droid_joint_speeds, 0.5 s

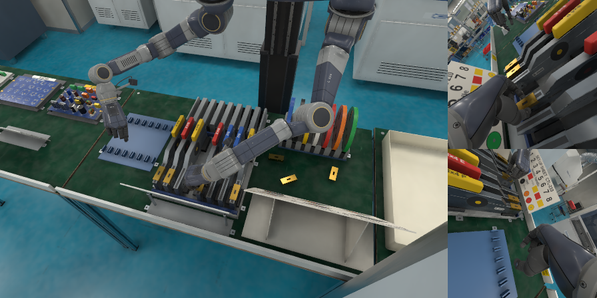R joints 89 59 -71 74 86 -75 -73, 444 -499 942, 13 -13 -98, 71 71 0, 16, tips 15 25 124, 15 68 125, 6 43 74, -10 40 66, -21 39 59. L joints -12 61 -55 36 78 -62 -58, 538 -153 884, 0 0 -100, 1 100 0, 10, tips 16 -29 124, 17 -63 126, 7 -45 62, -10 -43 56, -22 -42 51. Torso joints 639. Base. Camera 935 117 1716, -55 -23 -80, -30 95 -7

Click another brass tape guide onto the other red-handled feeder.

[0.00, 0.00, 0.00, -0.01, 0.00, 0.00, 0.00, 0.84, 0.000, 0.000, 0.000, 0.000, 0.000, 0.000, 0.000, 0.000, 0.000, 0.000, 0.000, 0.000, 0.000, 0.000, 0.000, 0.09, 0.15, -0.06, 0.22, 0.02, -0.16, 0.23, 0.83, -0.002, 0.008, 0.000, -0.005, -0.010, 0.000, 0.000, 0.002, 0.012, 0.001, 0.001, 0.008, -0.001, 0.002, 0.006, 0.000, 0.000, 0.000, 0.000]
